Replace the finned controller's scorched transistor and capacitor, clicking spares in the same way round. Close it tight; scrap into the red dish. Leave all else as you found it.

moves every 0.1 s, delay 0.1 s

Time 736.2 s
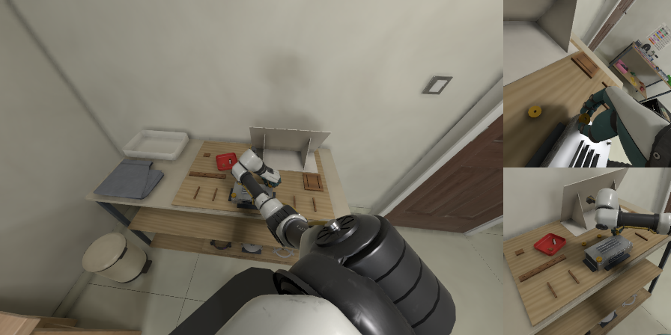C546 R522669385500600500600500504016t515531624i524561625m507563625r490543556l478542551e523621306 E461545

Rt501517494i498493498m499491496
R500498498500498500500t500509497i499496499m500496498
R500498498500496500500t499500500i501500500m501500500
R500498498500484500500t500498500i501502500m500502500
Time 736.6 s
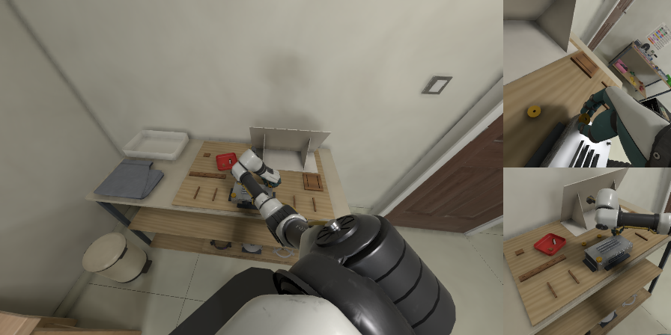C546 R522669385500600500600500505016t516531624i524561625m506563625r490543556l478542551e523621306 E461545

R500498498500464500500t500496500i500504500m500504500
R501498498500448500500t499494500i499507500m500507500r500499502l500499501
R501498498501441500500t499494500m500505500r500500504l500500503
R500498499501440500500t499497500r500499504l500499504
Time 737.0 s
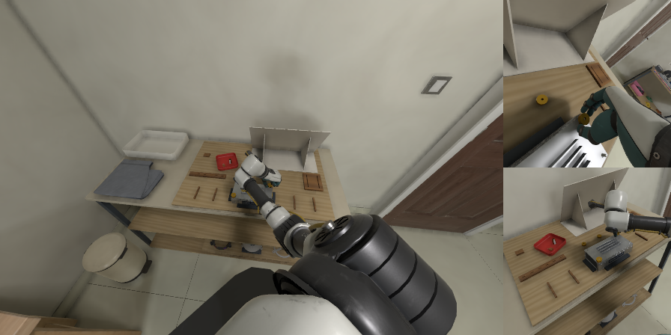C546 R522669385500600500590500544026t516526624i524566625m507567625r490543557l478542551e531626299 E461545

R499498499501439500500l501497504
R499498499500440500500t500501500r500497504l501498505
R499498499500439501500r500498504
R498497499501442501500r500499504
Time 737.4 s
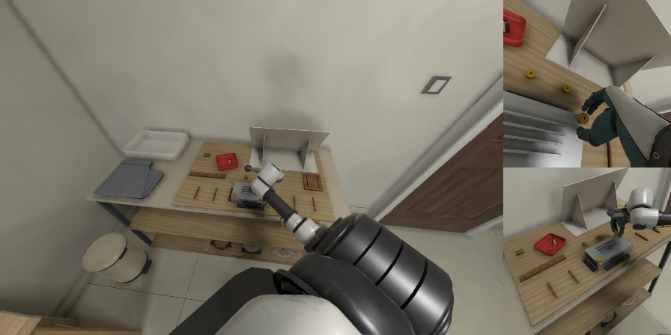C546 R522669385501600499529500596032t515523624i524570625m506570625r490541561l478539556e554625290 E461545

R498497499501447501500l501500502
R498497499501451501500r500500502
R498497500500455501500
R499497500500459501500
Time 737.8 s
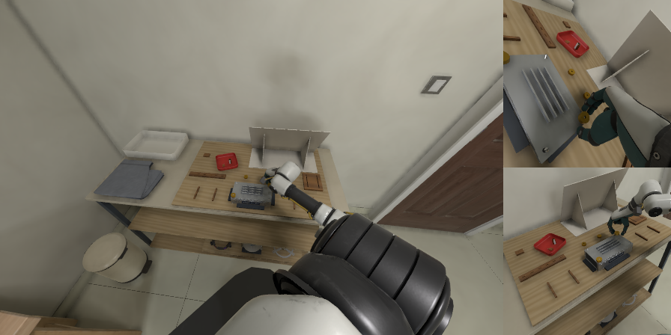C546 R522669385501600500450500587031t515524624i524570625m506570625r490540566l479539560e575611296 E461545

R499498501500461501500
R499498501500461501500
R498497500500461501500
R498496500500460501500
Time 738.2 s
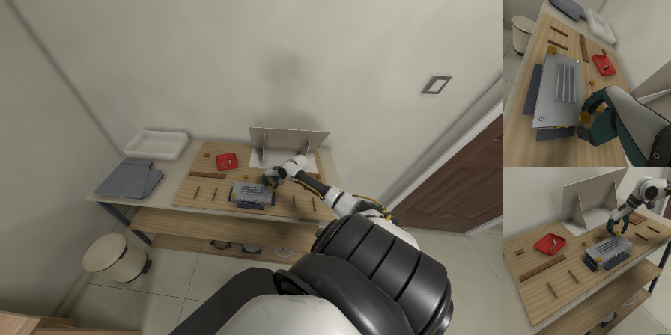C546 R523669385501600500417501555031t515524624i524570625m506570625r490540566l479539560e577605302 E461545

R499497500500457501500
R499497501500453501500
R498498500500452500500
R497498500500453500500
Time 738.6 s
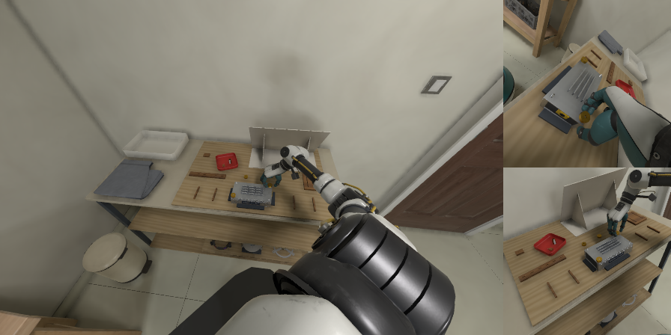C546 R523669385500600500400500500031t515524624i524570625m506570625r490540566l479539560e565605312 E461545

R497498499500456500500
R498497498500470500500
R498497497499485499500
hold
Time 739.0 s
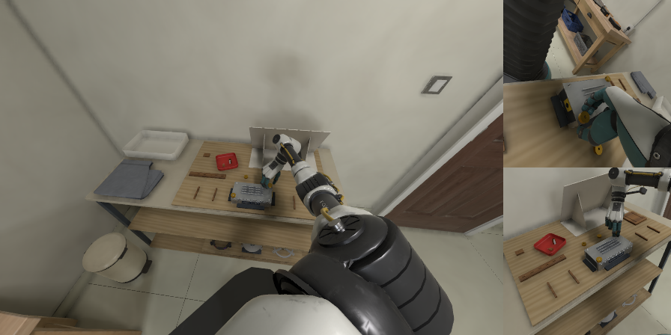C546 R522669385499600500417499444031t515524624i524570625m506570625r490540566l479539560e543602325 E461545

R500497497500500499500
hold
hold
hold
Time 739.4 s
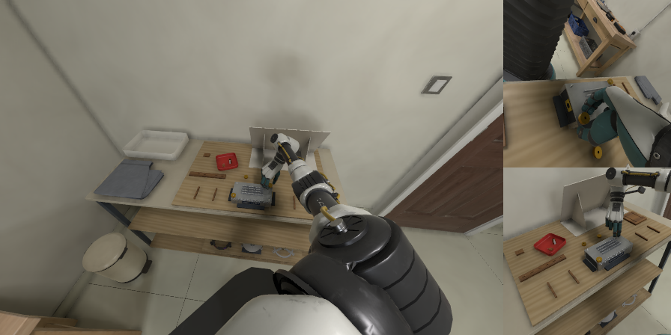C546 R522669385500600500418500443031t515524624i524570625m506570625r490540566l479539560e543602325 E461545

R500498498500501500500t500505500i500495500m500495500
R500498498500502500500
R501498498500504500500t500505500i500495500m500495500
R500498498500505500500t500505500i500499500m500495500
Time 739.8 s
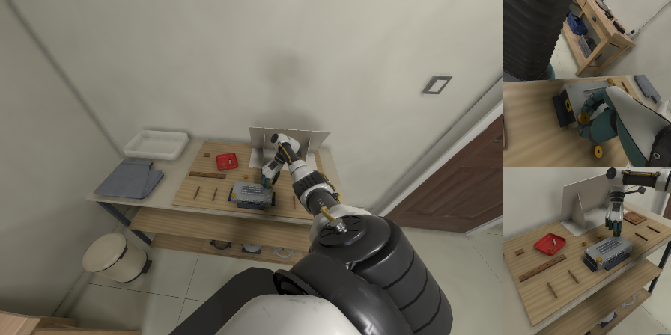C546 R522669385500600500417500445023t515528624i524566626m506566625r490540566l479539560e543602325 E461545

R501498498500507500500t500500499i500499500m500499500
R501498498500512500500t500507497i499495498m500496498r500500499l500500499
R501498499501526500500t502520493i498488496m499491495r500500497l500500497
R501498499501540500500t503530487i497483494m499485493
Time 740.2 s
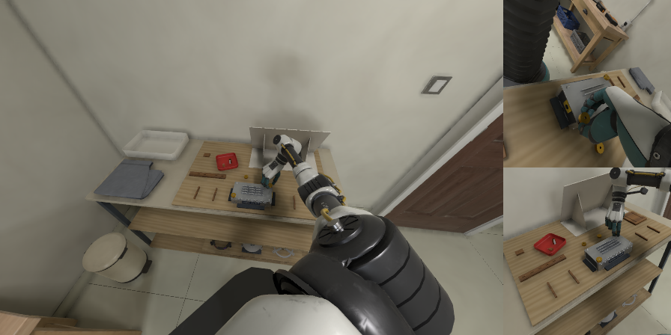C546 R522669385500600500410500457018t515532623i524565625m506564625r490540566l479539559e548603323 E461545

R501497498501547500500t504529488i497482494m499485494r500500497l501500497
R500497498500548501500i497481494r500500497l501501497
R499497498500546501500
R499498498500543501500t503528487i497481493r500500497l500500498
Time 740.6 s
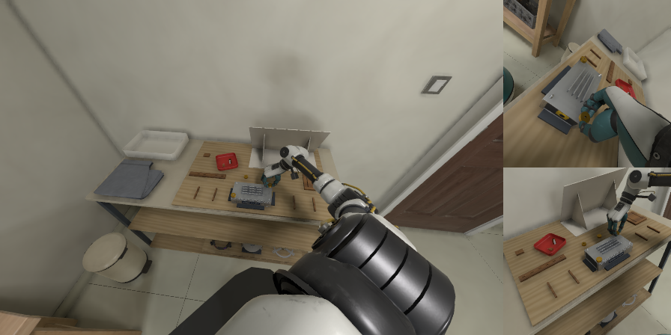C546 R522669385501600499402501517014t516534623i524565625m505563625r490540561l479540555e568605311 E461545

R499498498501540500500t503527488i497482493m500487494r500501497l500500498
R499498499501539500500t502525489i498483494m500488494l500500498
R498497499501539500500i498484494r500501498l500501498
R498497499501539500500t502523490m501489495r500501498l500501498
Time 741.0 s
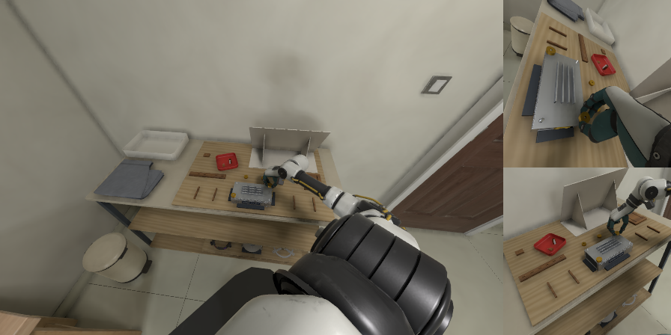C546 R522669385500600499425501567014t515534623i525564625m505562624r490541558l479540553e577606301 E461545

R498497499501540500500t501515494i497489496m501493497
R499498500500545500500t502517494m501492497r500501499l500501499
R499498500500550500500t502521492i497487496m500490496r499501499l500501499
R499497500500554500500t502520492i497487496m500491496r499501499
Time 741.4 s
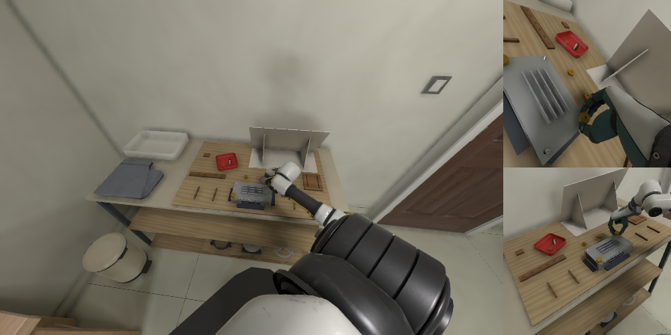C546 R522669384499600499475501597015t515533623i524564625m506563625r490542556l478541551e572615293 E461545

R499497500500556499500t503524490i497486495m500490495r500501499
R499498500500557499500t503527489i497484494m499488495
R500498500500557499500t503528488
R500497501500557499500i497483494
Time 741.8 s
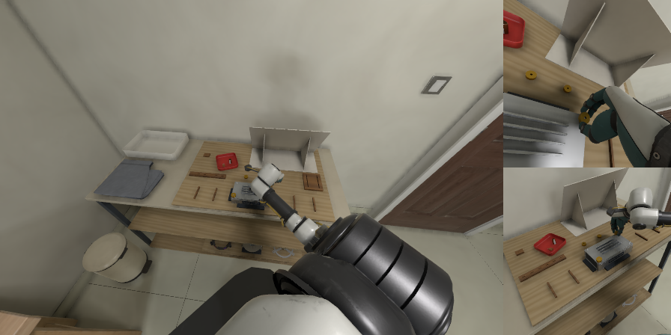C546 R522669385498600500558501582014t515533623i524563625m505562624r490543555l478542551e545627292 E461545

R501497501500558499500i497484494
R501497500499558499500i497485495
R501497500499554499500t504527489i497486495m501490496
R501497500499535499500t504526489i497487495
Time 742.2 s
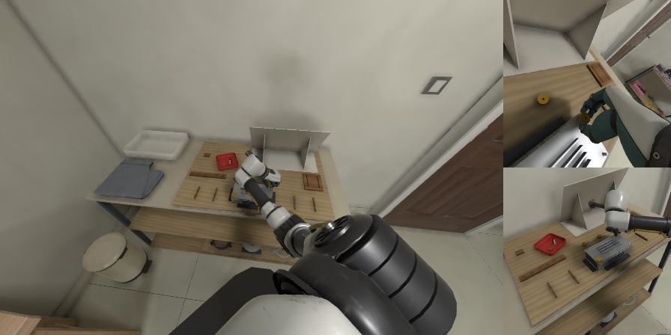C546 R522669385499600500597501526014t514533623i524563625m505562624r490543555l478542551e529625300 E461545

R502497499500515499500t504524490m500491496
Rt504523491i497488496m500491496
Rt504522491
Rm500492496
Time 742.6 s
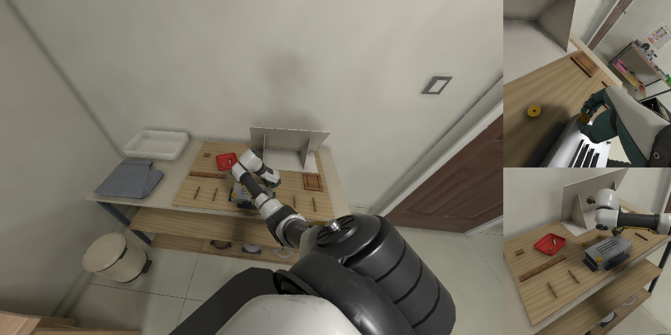C546 R522669385500600500600500504015t514532624i524563625m506562625r490543555l478542551e523621306 E461545

R501497499500498500500t502512496i499494498m500496498
R501497499500496500500t500501500i500499500m499500500
R501498499500484500500t500498500i500502500m500502500
R501498499500464500500t500496500i500504500m500504500
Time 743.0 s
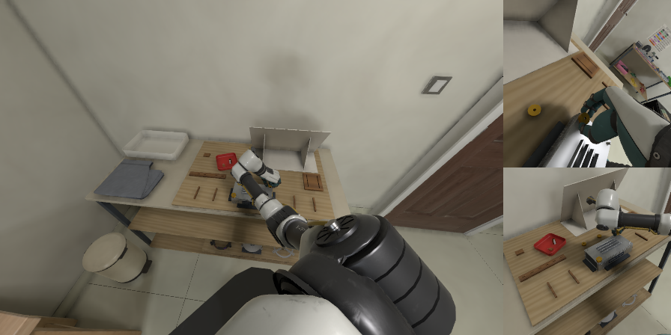C546 R522669385500600500600500508018t515531624i524564625m505563625r490543555l478542551e523621306 E461545

R501498498500448500500t500494500i500506500m501507500r500499502l500499501
R501498498500441500500t500494500i500504500m501506500r500498506l501498505
R500499498500441500500t500495500m501503500r500499504l500499504
R500499499500441500500t500498500r500499503l501498504
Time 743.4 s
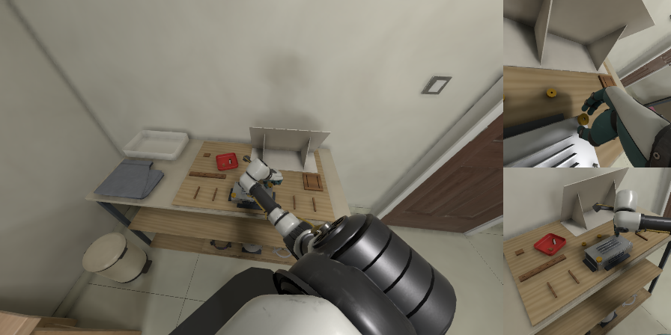C546 R522669385500600500572500570030t515524624i524569625m506570625r490541559l478540554e536627296 E461545

R500499499501441501500r500499505l501499504
R499498499501440501500t500501500l501499504
R499498498500442501500r500500504
R499498498500447501500
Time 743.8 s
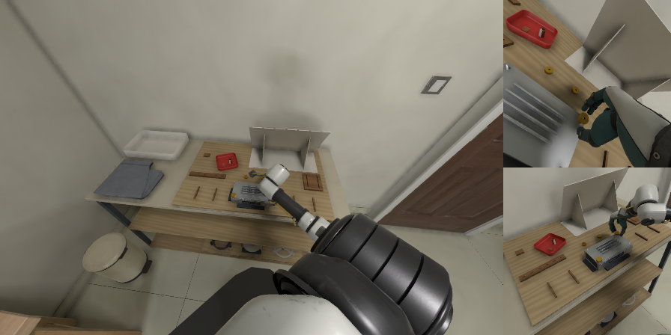C546 R522669385501600500499500600031t515523624i524569625m507570625r490540565l479539558e560623290 E461545

R499498499500451501500
R499498500500456501500l500500501
R499498500500459501500
R500499500499461501500
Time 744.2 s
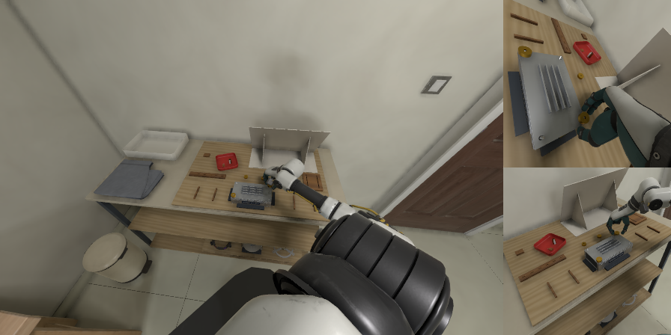C546 R522669385501600500439500579031t515524624i524569625m507570625r490540566l479539560e575611296 E461545

R500498500499462501500
R499498500500462501500
R499498500500460501500
R499498501500457501500
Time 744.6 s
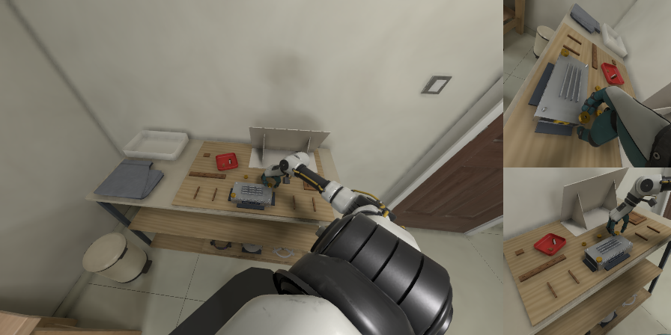C546 R522669385501600500407501537031t515524624i524569625m507570625r490540566l479539560e576604304 E461545

R499497500499454500500
R498498500499453500500
R498498499499454500500
R498498498500457500500
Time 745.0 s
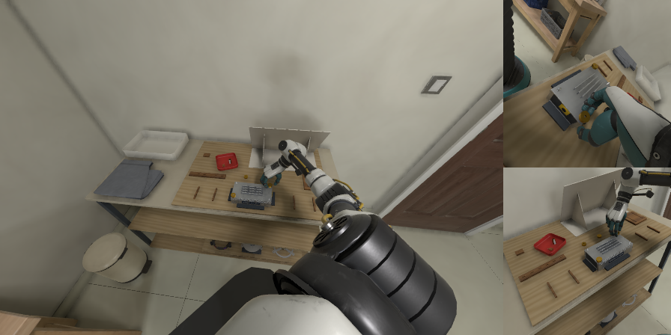C546 R523669385500600501403500476031t515524624i524570625m507570625r490540566l479539560e560605315 E461545

R498497497500469500500
R498497497499485500500
R500497497499496499500
hold
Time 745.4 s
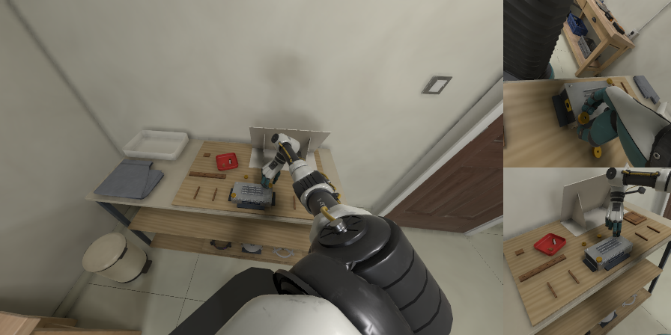C546 R522669385499600500417499444031t515524624i524570625m507570625r490540566l479539560e544602325 E461545

hold
hold
R499498498500502499500t500501500i500498500m500499500
R499499498500503499500t500509500i500495500m500496500
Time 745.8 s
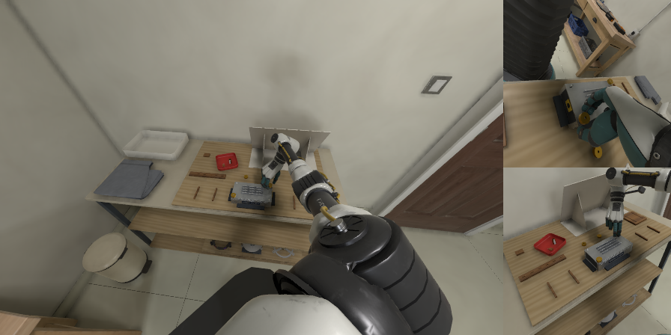C546 R522669385500600500418500443031t515524624i524570625m507570625r490540566l479539560e543602325 E461545

R500499498500504500500
R500498498500504500500t500503500i500495500m500496500
R500497497500507500500t500498500i500495500m500496500
R500498498501512500500i500500499m500496501
